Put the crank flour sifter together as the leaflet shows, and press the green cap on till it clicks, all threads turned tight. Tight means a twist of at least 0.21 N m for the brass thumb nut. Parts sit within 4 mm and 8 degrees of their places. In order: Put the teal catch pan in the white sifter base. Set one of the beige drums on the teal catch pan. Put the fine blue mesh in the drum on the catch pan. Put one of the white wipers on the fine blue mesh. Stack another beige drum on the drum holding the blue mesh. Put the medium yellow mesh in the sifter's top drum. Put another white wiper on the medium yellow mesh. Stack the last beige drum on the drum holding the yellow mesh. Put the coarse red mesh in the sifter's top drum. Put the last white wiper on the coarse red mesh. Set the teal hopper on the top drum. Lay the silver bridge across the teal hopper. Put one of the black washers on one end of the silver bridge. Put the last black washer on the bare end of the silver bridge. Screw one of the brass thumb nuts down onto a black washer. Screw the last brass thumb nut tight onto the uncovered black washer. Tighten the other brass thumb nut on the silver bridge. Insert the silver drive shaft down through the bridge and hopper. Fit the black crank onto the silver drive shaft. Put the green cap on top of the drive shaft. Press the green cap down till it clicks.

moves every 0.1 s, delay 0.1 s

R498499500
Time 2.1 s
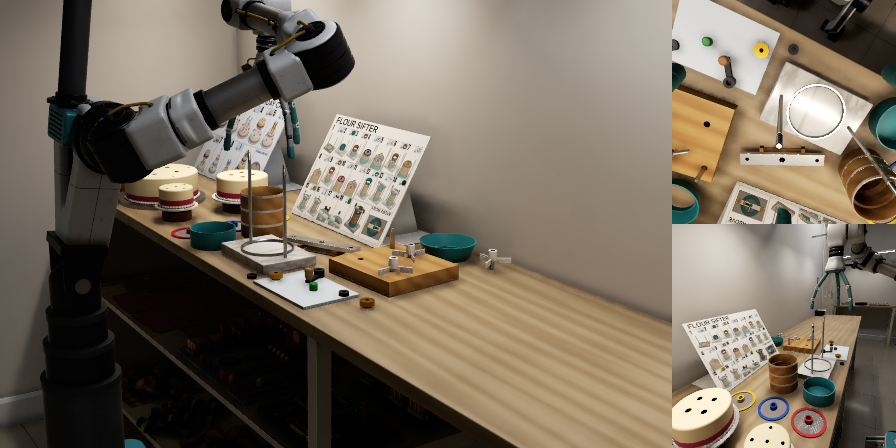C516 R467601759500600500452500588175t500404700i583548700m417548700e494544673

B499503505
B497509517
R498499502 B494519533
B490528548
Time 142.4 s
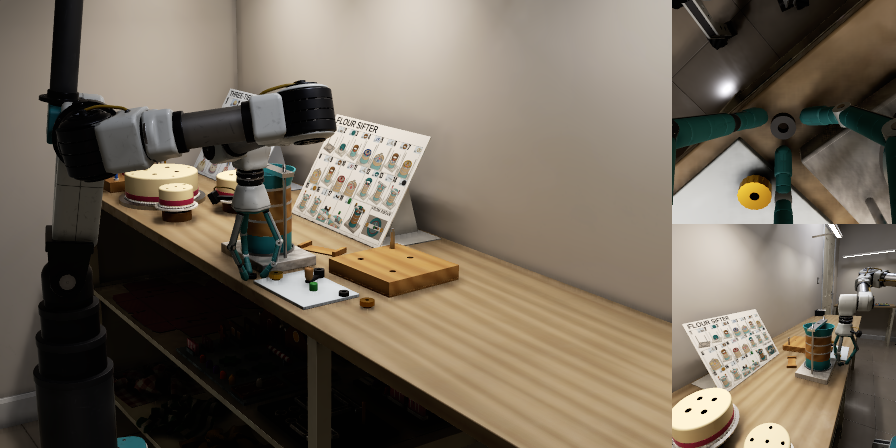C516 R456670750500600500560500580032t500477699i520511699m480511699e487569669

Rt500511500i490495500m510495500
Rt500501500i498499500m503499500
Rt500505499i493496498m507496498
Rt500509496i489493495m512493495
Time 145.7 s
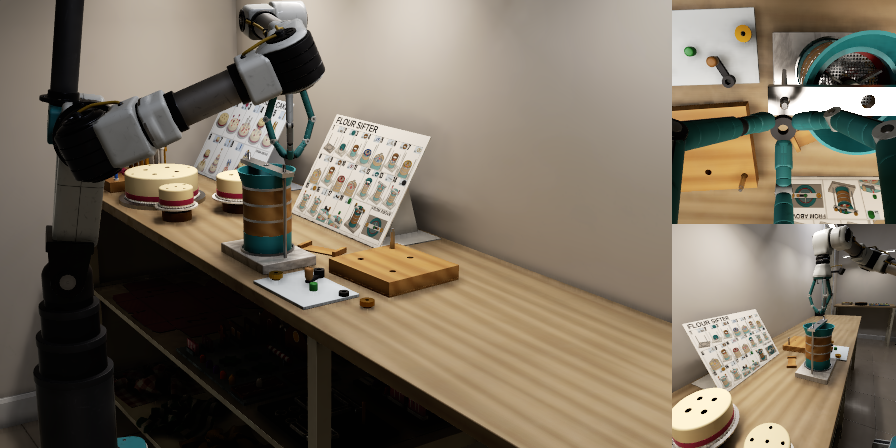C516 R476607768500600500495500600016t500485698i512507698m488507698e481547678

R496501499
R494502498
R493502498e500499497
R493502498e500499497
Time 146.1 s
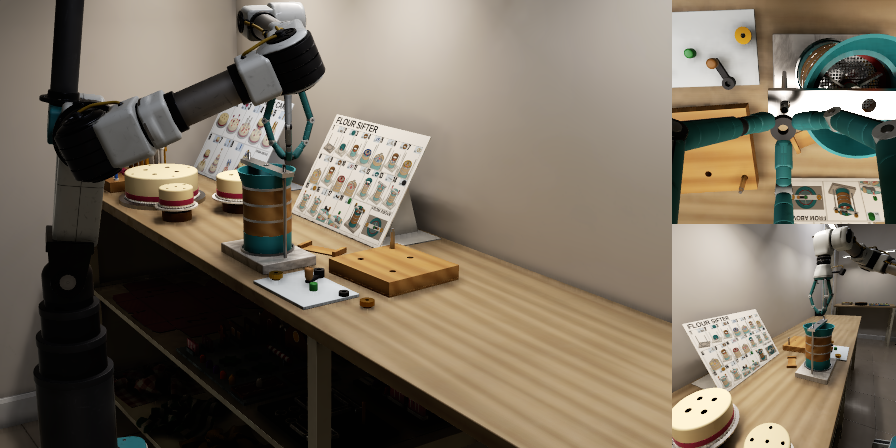C516 R475608768501600500495500600016t500485698i512507698m488507698e481547677

R494503498e500499497
R494504498
R495505498
R495505499
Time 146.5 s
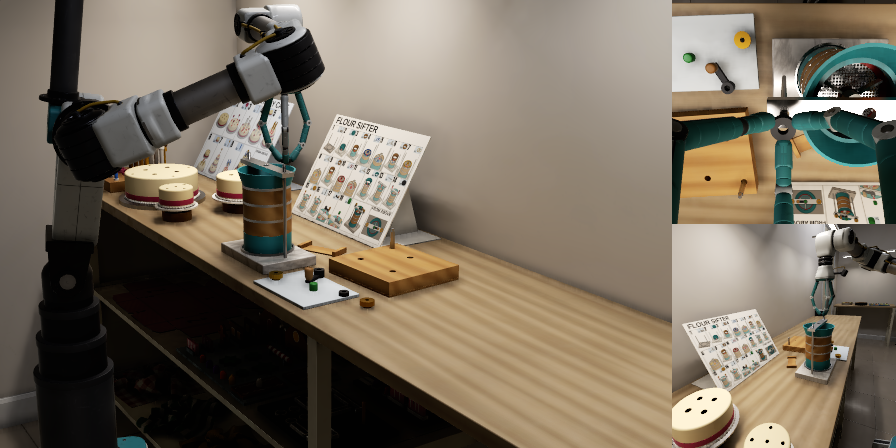C516 R474609767501600500495500600016t500485698i512507698m488507698e481546676

R496506500
R498506500
R499506501
R499506501i491492496m509492496
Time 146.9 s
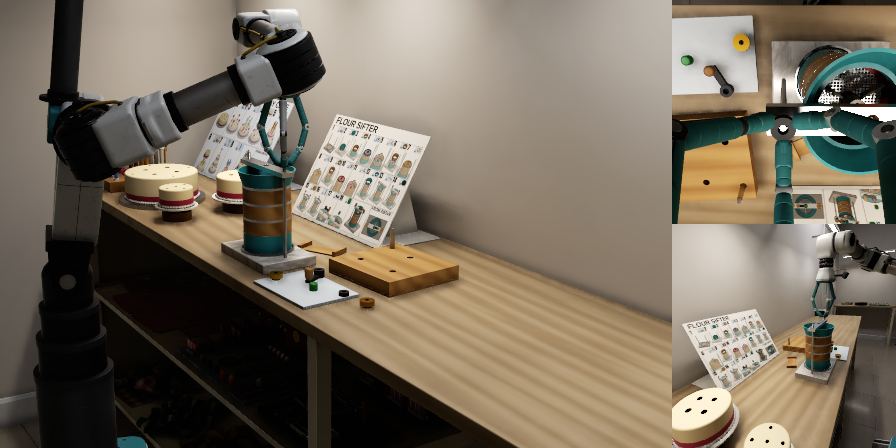C516 R473612767501600500495500600016t500485698i512507698m488507698e481547676

R498506501
R498507501
R499506500
R499504500
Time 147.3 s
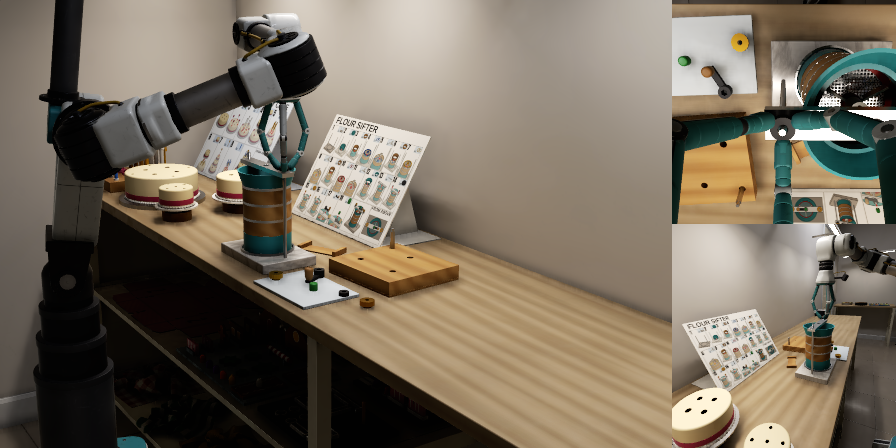C516 R473614767500600500495500600016t500485699i512507698m487506698e481548676

hold
hold
Rt500504498i495496498m505496498
Rt500501500i500500501m501500500
Rt500499500i501501500m499501500
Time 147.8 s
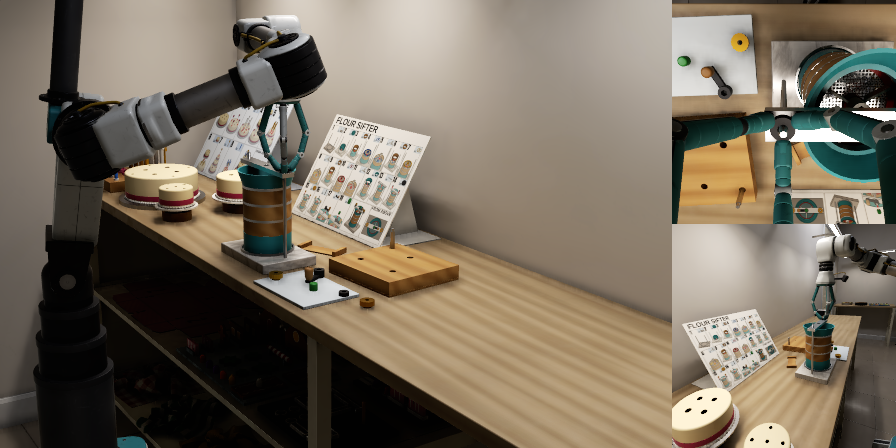C516 R473615767501600500495500600016t500484698i512507698m487506698e482549676

Rt500499500i502501500m498501500
Rt500498500i502501500m498501500
Rt500497500i503501500m498501500
Rt500497500i503502500
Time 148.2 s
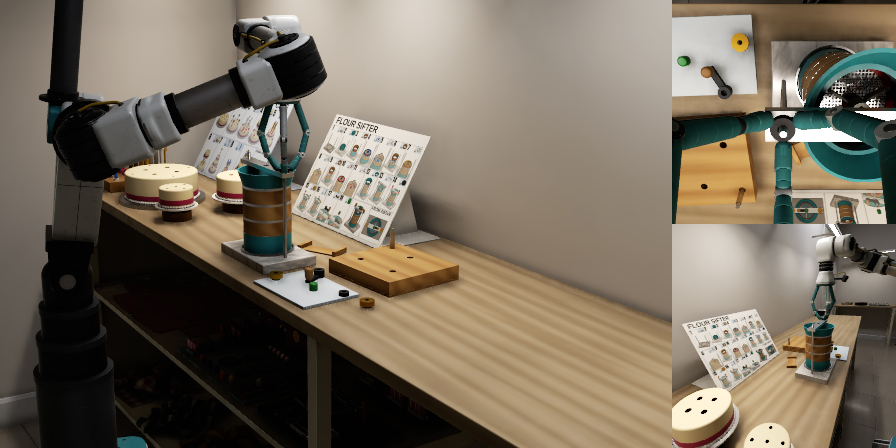C516 R473615767500600500495500600020t500483698i514508698m485508698e482549676

Rt500497501i503502501
R498497501t500497501i503502501
R498491501
R501483497
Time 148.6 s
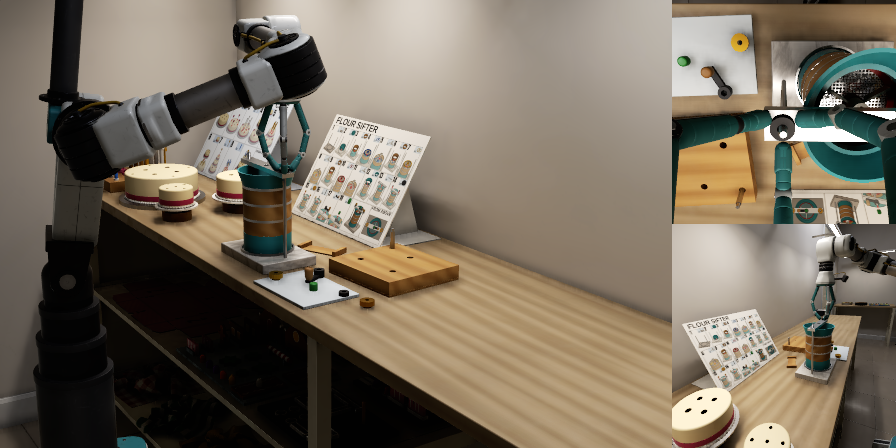C516 R473614767500600500495500600024t500481699i516509698m484509699e482549676

R505474491m498501500
R512481480t500499500i502501500m497502500
R520502469i502501501m497502501
R525524461e507519459
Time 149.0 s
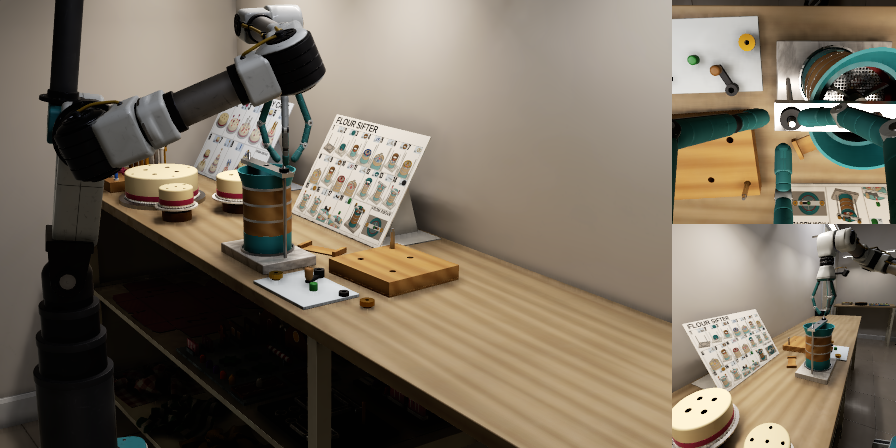C516 R475608764501600500495500600029t500479699i518510699m482510699e481547673

R528537457t500499501e507525454
R527540457m500501500e505527454
R527541457e503528455
R527541457
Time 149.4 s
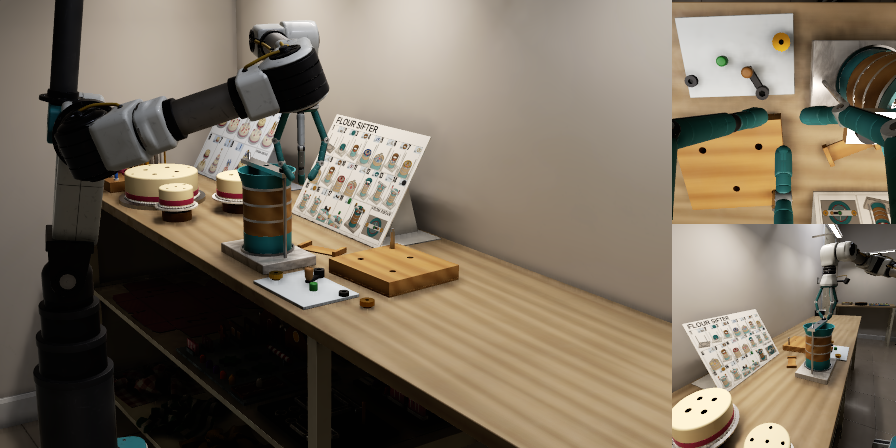C516 R484618750500600501495500600032t500477700i520511700m480511700e483554658

R528541457499500500500
R527540457
R527540457
R527542457e492526461
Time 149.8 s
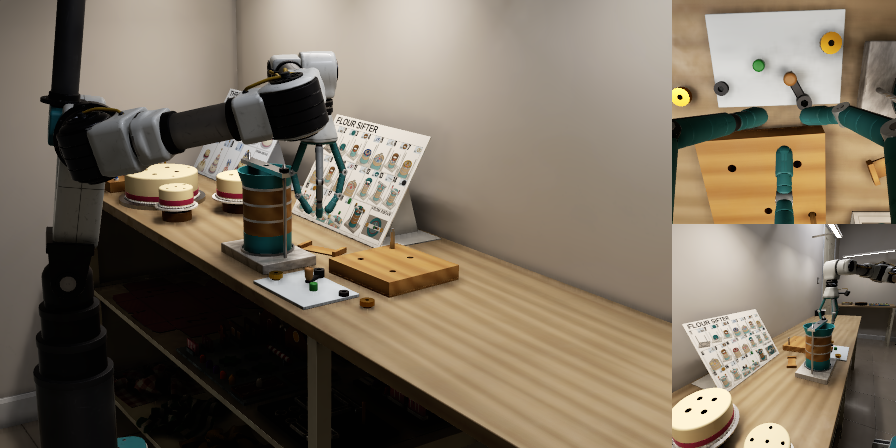C516 R494632735500600500495500600032t500477700i520511700m481512699e483564644

R526542457
R523544463
R517546472
R511542483
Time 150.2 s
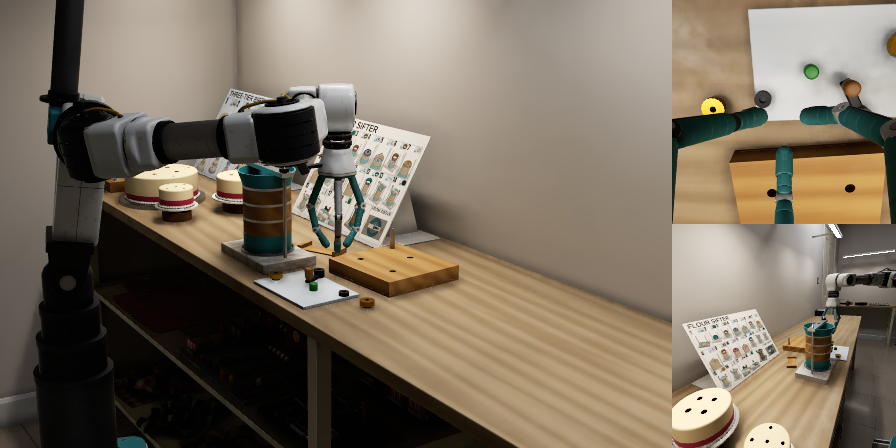C516 R503647720500600500495500600032t500477700i520511700m481512699e480572632

R504533492
R500520498500500500500
hold
hold
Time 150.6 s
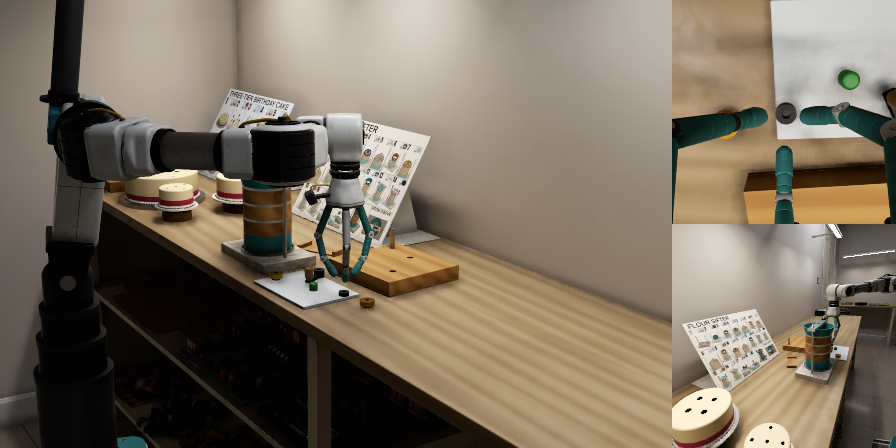C516 R506660716500600500495500600032t500477700i520511700m481512699e479579629

hold
R499499501
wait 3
R499502501
R499507501
R499514501e500505500
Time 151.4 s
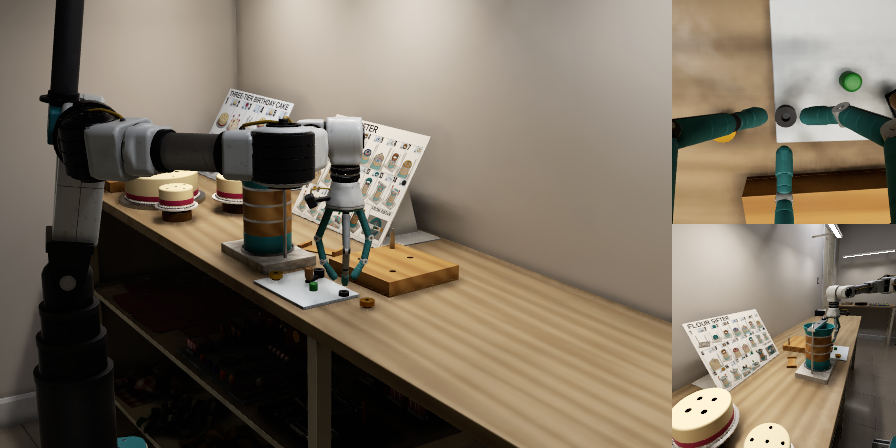C516 R506661716500600500495500600032t500477700i520511700m481512699e480580629

R499519502e501507502
R499519502500500499500
R499515502
R499508501
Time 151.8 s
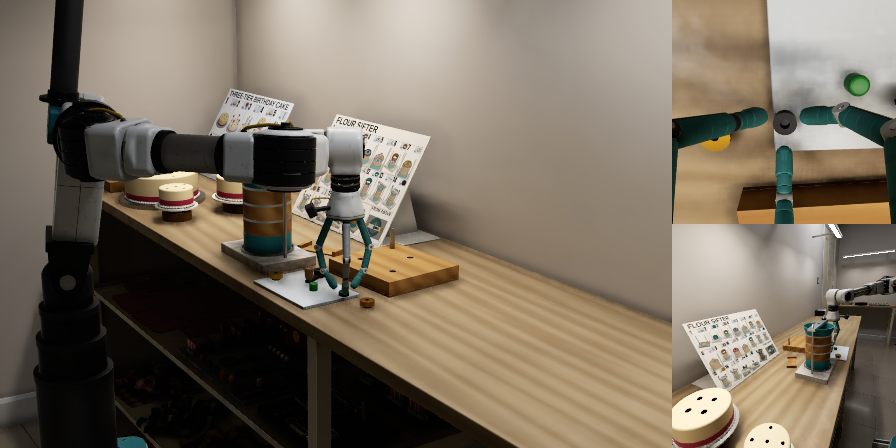C516 R506667716500600500495500600032t500477700i520511700m481512699e480582630

hold
Ri500501500
Rt500504499i498500500m502499500
Rt500510499i493497500m507496500
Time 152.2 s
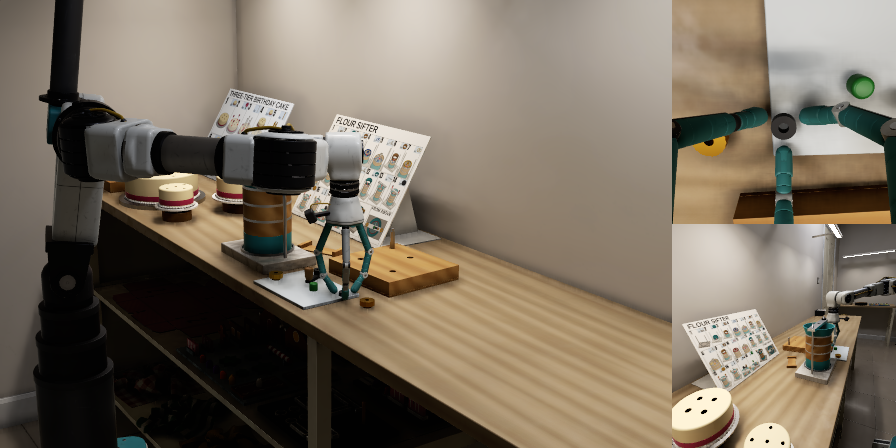C516 R506668716500600500495500600032t500477700i520510699m481511699e480582630

R499501500t500502499i499500500m501499500
Rt500504499i494497499m506496499
Rt500508497i489494496m511494496
Rt500512497i486492496m514492496
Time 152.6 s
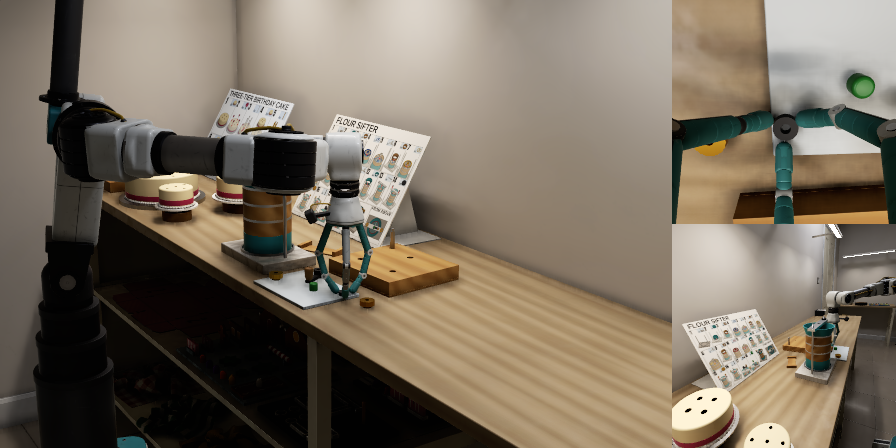C516 R506669717500600500495500600023t500483699i516509698m485509699e480583630

hold
Rt500508498m510494497
R499499500
R499494500
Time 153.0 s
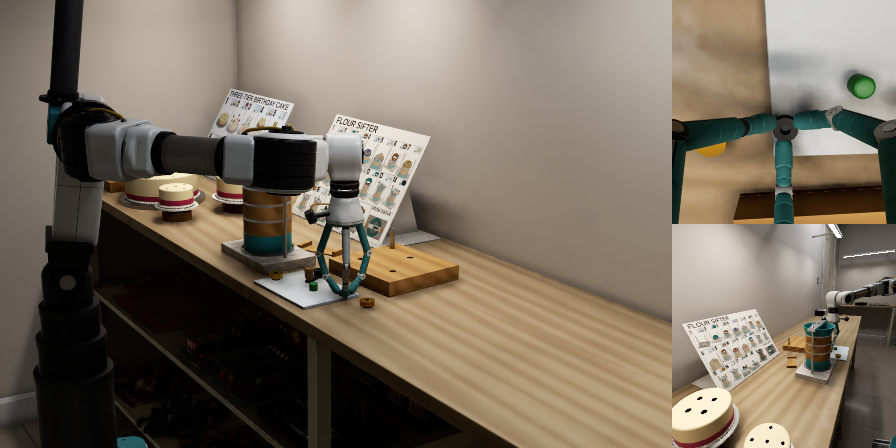C516 R506669716500600500495500600016t500486698i513508698m488507698e480583629

R499485500
R499468501
R498451501
R498439501e497471499
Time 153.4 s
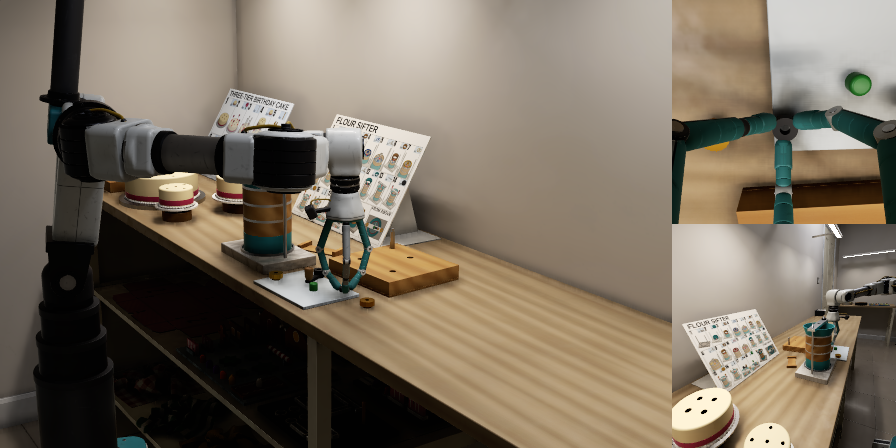C516 R506665716500600500495500600016t500486698i513508698m487507698e480581629

R497432502m511495496
R495429507
R491429513
R487432521e501467517
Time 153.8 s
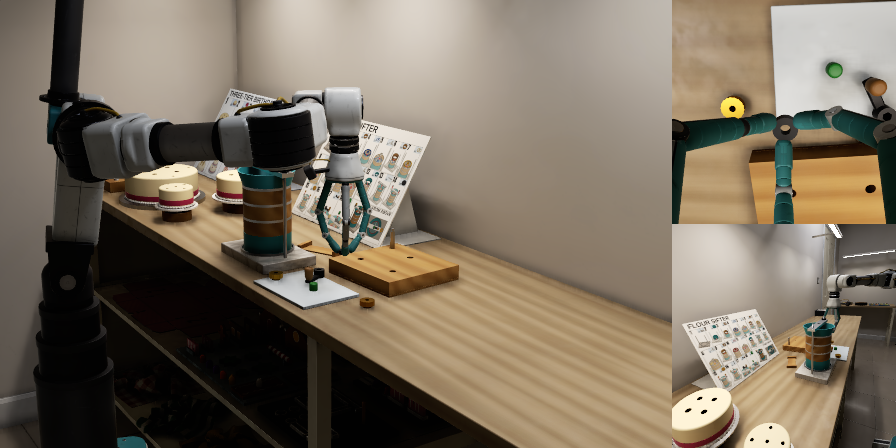C516 R506643717501600500495500600016t500486698i513508698m488507698e479571629

R482437529
R476445538
R471453546
R468463552e505476543
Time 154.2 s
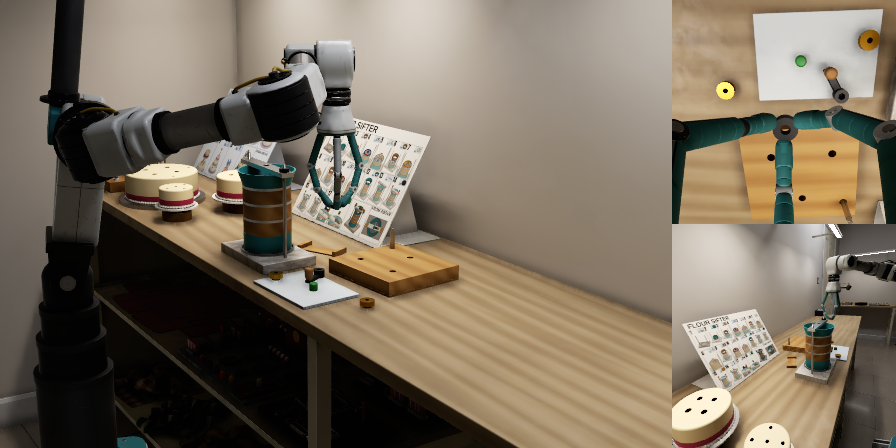C516 R501622725501600500495500600016t500486698i514508698m488507698e480559637

R465472556e504477547
R464480559e503480551
R462485560e502484554
R462489561e500487556
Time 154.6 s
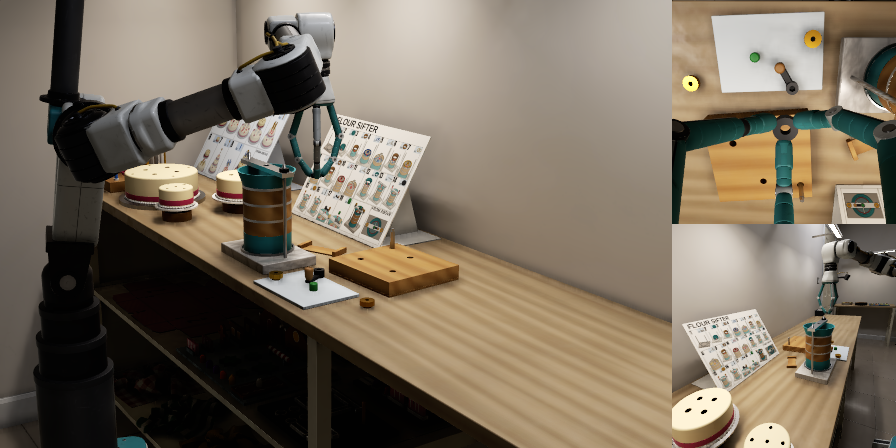C516 R490611744500600500495500600016t500486698i514508698m488507698e481551654

R462489561e497488556
R462489561e493487556
R462489561501501500500e490488558
R462490561e487490559
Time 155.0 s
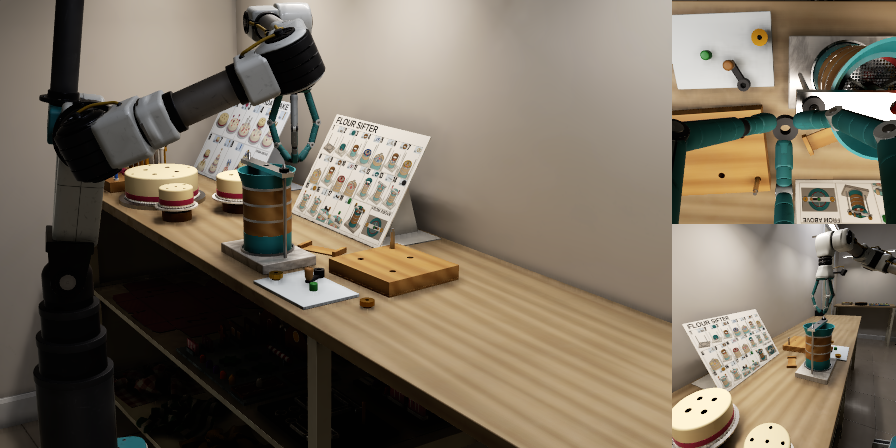C516 R478607764500600499495501600016t500486698i514508698m488507698e480545674

R462490561e484492559
R462490561e480493561
R463490560e477494558
R465495556e476497555
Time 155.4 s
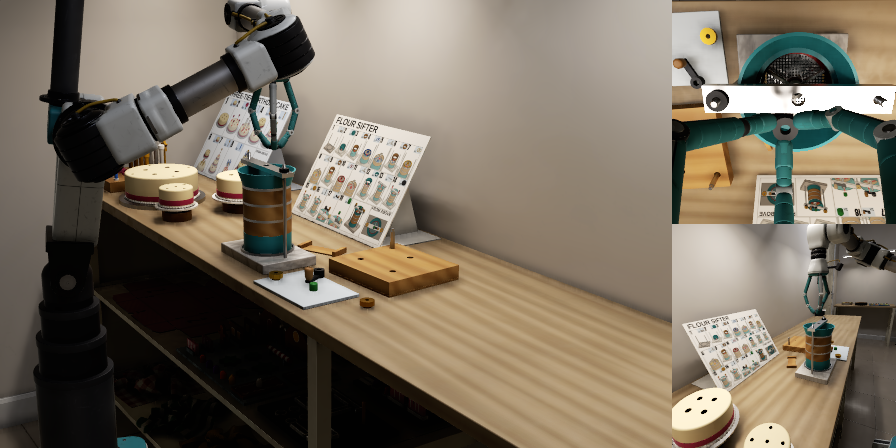C516 R465604785500600500496500600016t500486698i514508698m488507698e475542695

R470502549
R480510533i488492495m511496496
R490515517
R496512505
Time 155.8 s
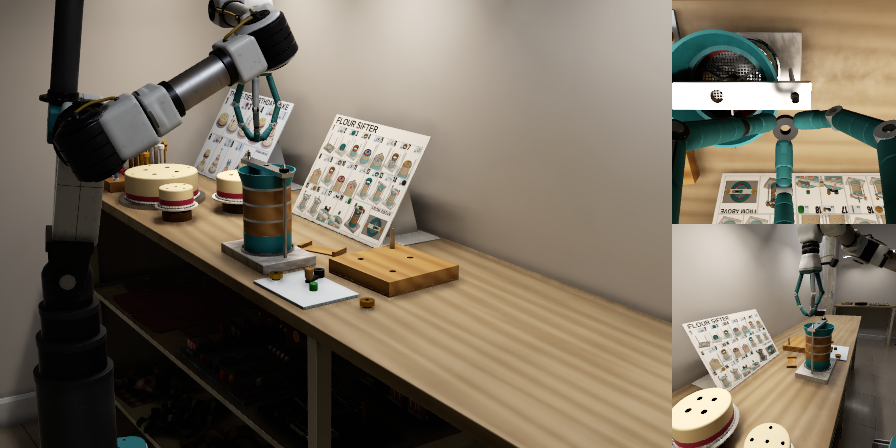C516 R455604802500600499496501600016t500486698i514508698m488507698e467541712

R498506500
hold
hold
Ri487494495m510494497
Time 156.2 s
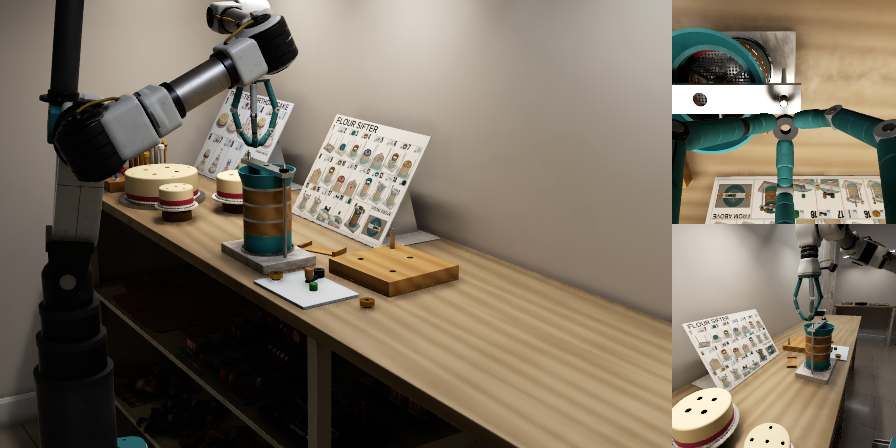C516 R454607804500600500496500600016t500486698i514507698m488508698e468543713

hold
hold
hold
R497500499
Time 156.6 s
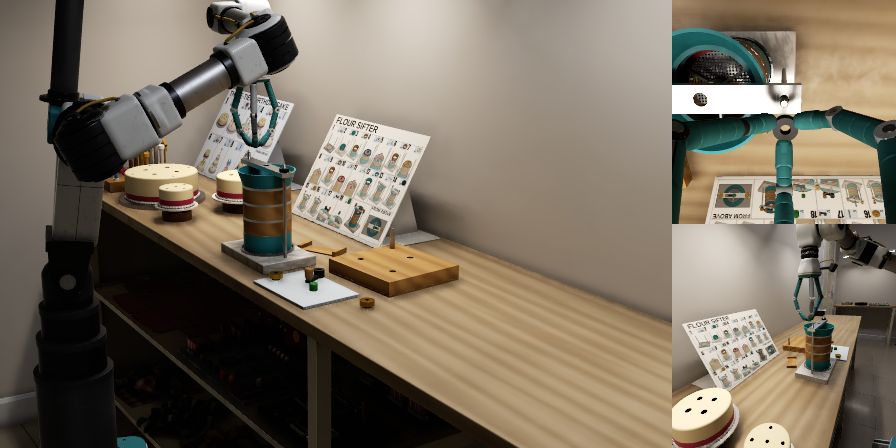C516 R454607804500600500496500600016t500486698i513508698m488507699e468543713

R495501498
R494502497
R493502496
R494502496
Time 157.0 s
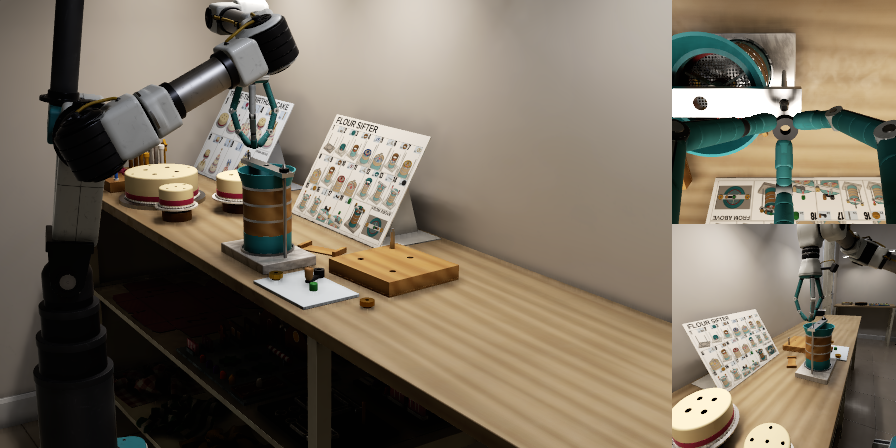C516 R453608803500600500496500600016t500486698i513508698m488507699e468543712

R494503496
R494504497
R494504497
R495505498
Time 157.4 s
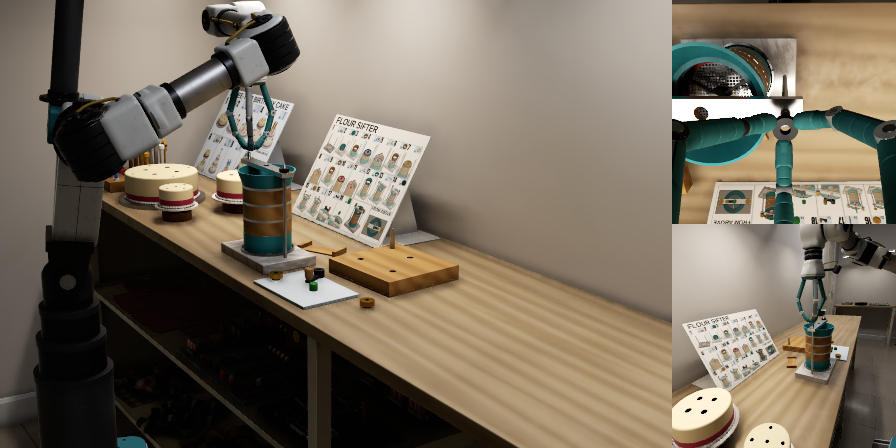C516 R452609802500600500496500600016t500486698i513508698m488507699e469543711

R497505499
R499506500
R499506501
R499507501
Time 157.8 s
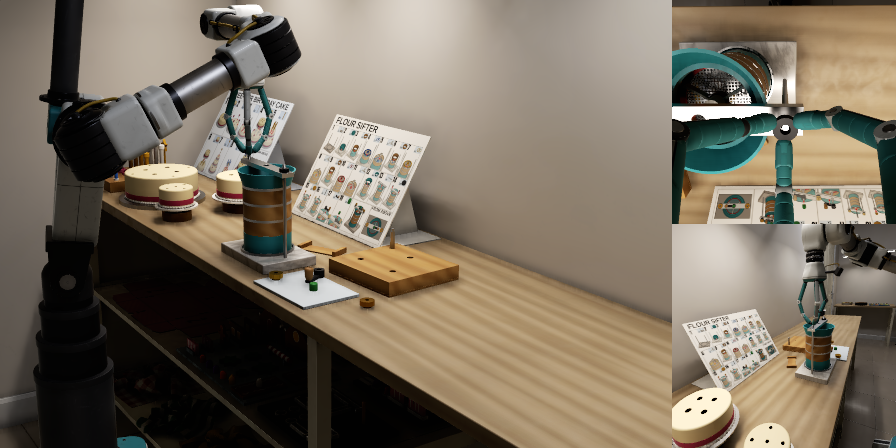C516 R451611801500600500496500600016t500486698i513508698m488507699e469544711

R499507500
R499507500
R499506500
Ri488492495m512495495
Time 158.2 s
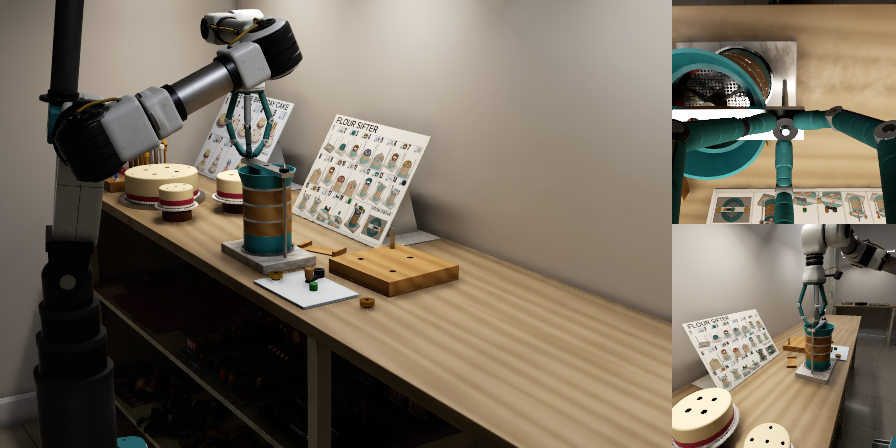C516 R451614801500600500496500600016t500486698i513508698m488507699e470545711

hold
hold
hold
Rt500506498i490495496m508496497
Rt500502499i496498499m503499499
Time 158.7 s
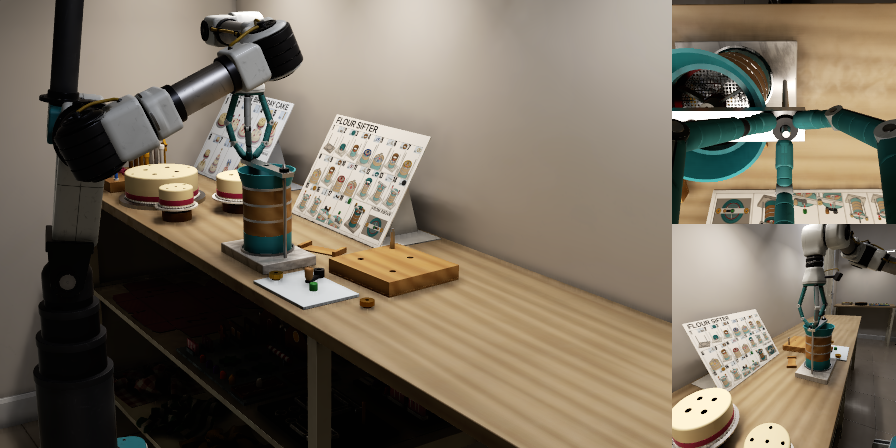C516 R451614801500600500496500600016t500486698i514507698m488507698e470545711

Rt500499500i501500500m499500500
Rt500499500i501500500m499501500
Rt500498500i502501500m499501500
Rt500498500i502501500m498501500
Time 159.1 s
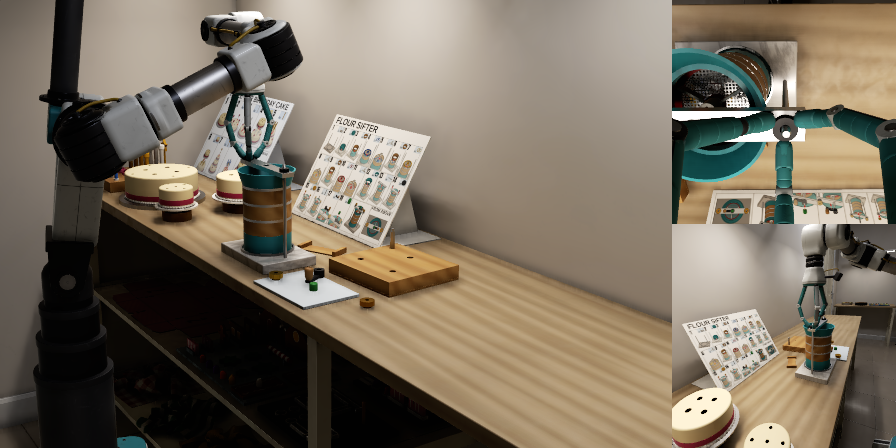C516 R451614801500600500496500600019t500485698i515508698m486508698e470545711

Rt500497500i503502500m498501500
Rt500497500
Rt500497501i503502501
R498495501t500497501e498496500
R498488500
